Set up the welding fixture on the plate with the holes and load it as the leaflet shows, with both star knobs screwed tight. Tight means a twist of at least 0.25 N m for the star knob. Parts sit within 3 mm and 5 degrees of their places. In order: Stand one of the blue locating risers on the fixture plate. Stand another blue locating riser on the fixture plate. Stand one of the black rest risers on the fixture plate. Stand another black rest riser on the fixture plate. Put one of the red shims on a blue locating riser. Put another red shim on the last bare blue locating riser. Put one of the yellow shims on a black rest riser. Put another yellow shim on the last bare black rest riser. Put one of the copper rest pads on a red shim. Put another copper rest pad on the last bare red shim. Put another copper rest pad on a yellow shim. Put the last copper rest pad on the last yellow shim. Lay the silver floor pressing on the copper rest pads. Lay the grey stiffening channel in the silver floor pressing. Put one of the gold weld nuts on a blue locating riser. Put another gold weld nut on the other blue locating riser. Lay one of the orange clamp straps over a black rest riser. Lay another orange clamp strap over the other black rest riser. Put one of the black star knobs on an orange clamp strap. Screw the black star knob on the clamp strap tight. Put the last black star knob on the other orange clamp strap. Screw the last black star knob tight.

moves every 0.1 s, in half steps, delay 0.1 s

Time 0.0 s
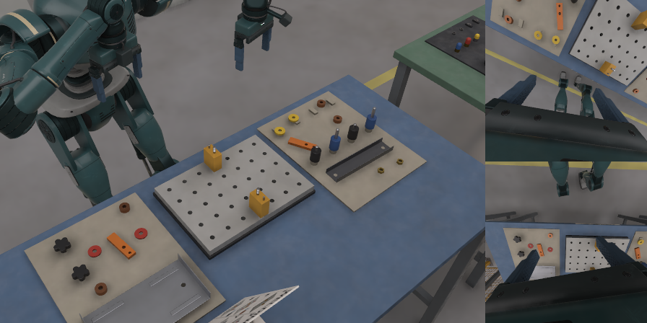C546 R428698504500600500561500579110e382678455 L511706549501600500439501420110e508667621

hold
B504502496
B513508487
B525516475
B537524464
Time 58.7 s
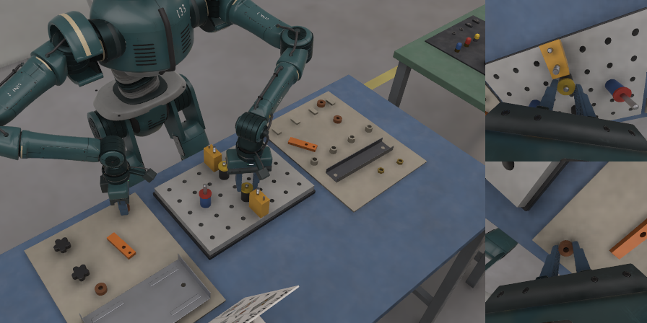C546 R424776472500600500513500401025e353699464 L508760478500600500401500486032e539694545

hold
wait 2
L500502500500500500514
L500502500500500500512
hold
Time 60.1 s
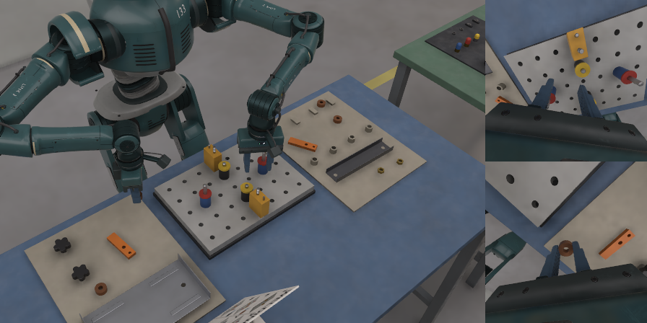C546 R434764472500600500513500401025e361698459 L515750486500600500401500486047e546688554

R602446499 L573484585e549490593
R604448499 L575496587502500500495e543492598
R604450501 L575510587
R604456501 L575518585
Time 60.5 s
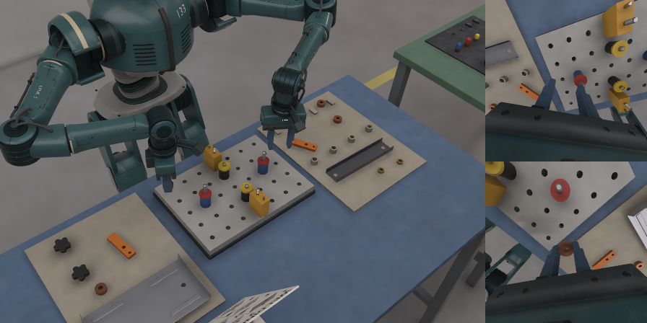C546 R458751472500600500513500401025e383696453 L532746506500600500401500486041e557684573

R604466501 L573524585
R586486499 L573528585
R554510501 L573528583500500498500
R524520498 L573528583500500498503e501508592
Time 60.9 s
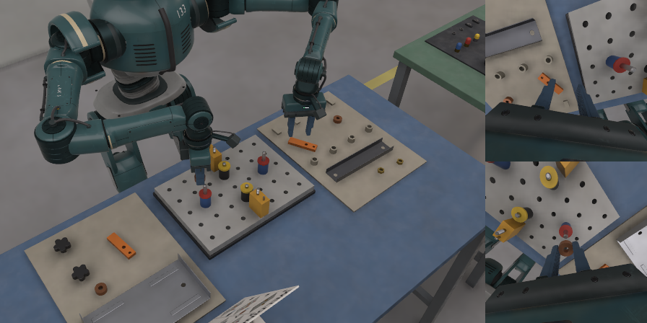C546 R477745472499600500513500401025e404693453 L547751524499600500401499486041e561687594

L571528583e495502586
Re500498500 L573528583500500500496
L573528585
L573528585
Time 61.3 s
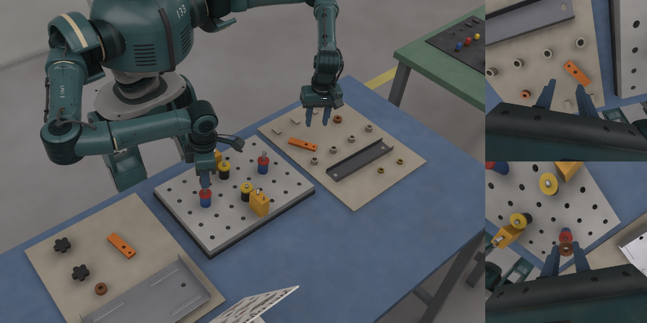C546 R479747472500600500513500401025e406695453 L561757541499600499401499487040e561689612

L571530585
L571530581502500498500
L567534579
L555534565
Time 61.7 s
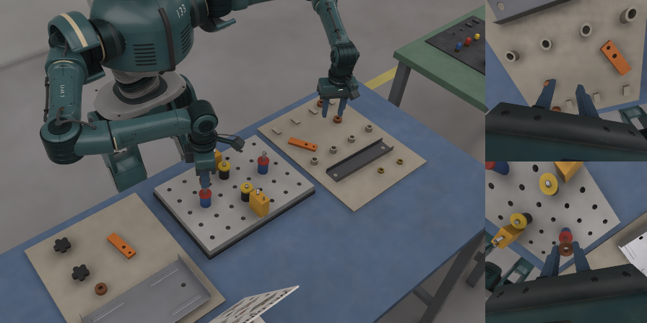C546 R479747472500600500513500401025e406694453 L574763556499600500401499487040e557691627

L536532542
L518524518
R500500500 L506512506
hold
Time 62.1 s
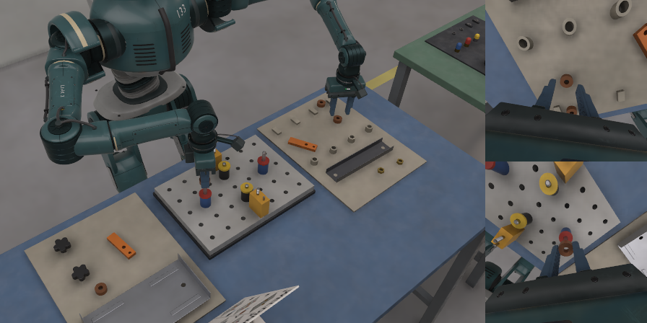C546 R479747472500600500513500401025e406694453 L582769566500600500401500487040e555692632

hold
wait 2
R500514502 L498514498
R498528502 L496528496
R498538502 L496534498
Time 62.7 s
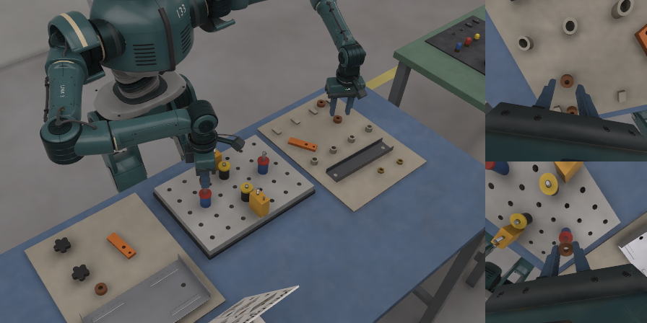C546 R479748472500600500513500401025e406695453 L582770566500600500401500487040e555692631

R498540500 L498528500500500500460
R500538500 L500518500
R500532500
R500518500
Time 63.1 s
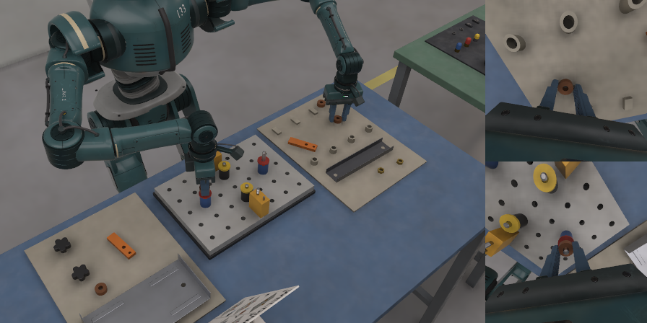C546 R479756472500600500513500401025e406698453 L582776566500600500401500487027e556694630

hold
R500502500
hold
R500502500500500500515
R500502500500500500513
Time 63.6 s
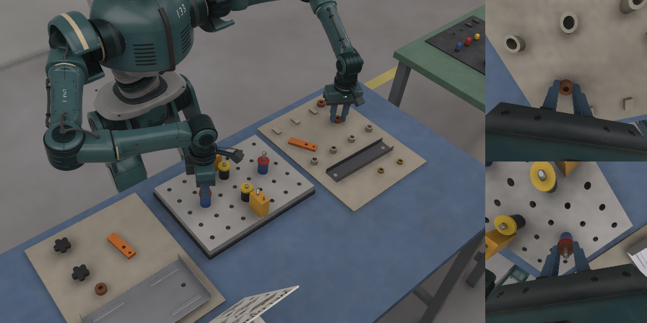C546 R479758472500600500513500401025e406699453 L582776566500600500401500487025e556694630

hold
hold
R500496500 L500498500
R500482500 L498484498
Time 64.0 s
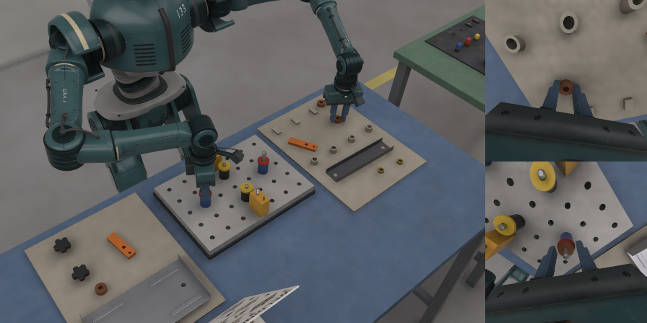C546 R479759472500600500513500401038e406700453 L582776566500600500401500487025e556694630

R496462496 L492466492
R482444480500504500500 L472450474500504500500
R462440462500508500500 L450446451500510500500
R443464441500512500500 L435452435500518500500e514488468
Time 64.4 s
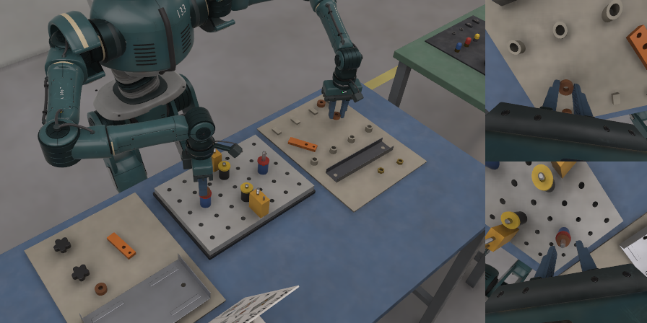C546 R477752471500600500513500401038e404696453 L580770564500600500401500488025e555693630

R431496427500516500500 L429462427500524502500e516488454
R427518421500520500500 L425468425500528502500e519490444
R425526421500522500500 L425472425500528502500e517492438
R425528423500522502500 L425472425500528500500e517494432
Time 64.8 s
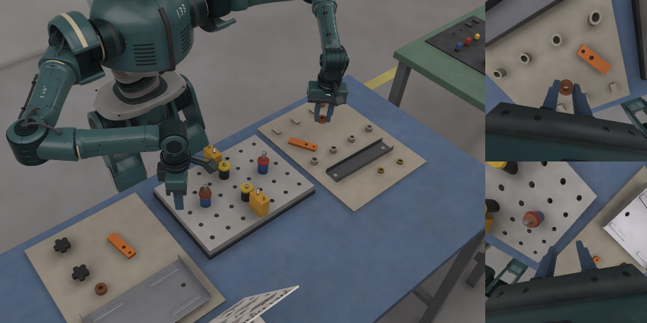C546 R464749457501600500502500400038e389694452 L566762549500600500400500504025e559691622

R425528423500520502500 L425472427500528500500e513492430
R425530423500520500500 L425472427498528500500e509488424
R425530423500522500500 L425472425498530502500
R425528423498522500500 L425470425500530502500
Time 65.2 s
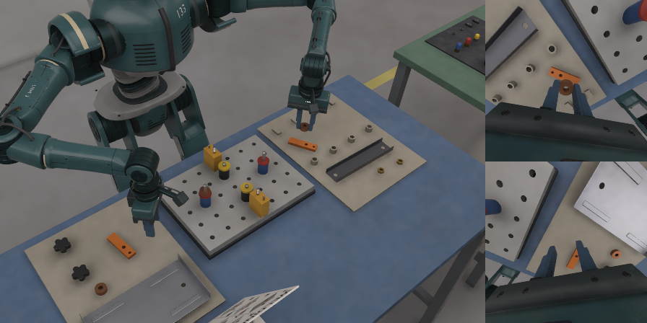C546 R447755439501600501484501401038e375696454 L548755532500600500403500526025e561689607

R427528421498522502500 L425472425500528500500
R427528423500520500500 L425472427500528500500
R427530425500520500500e474498510 L425472427498526502500e483482410
R429532427498516500500 L427476429498520502500
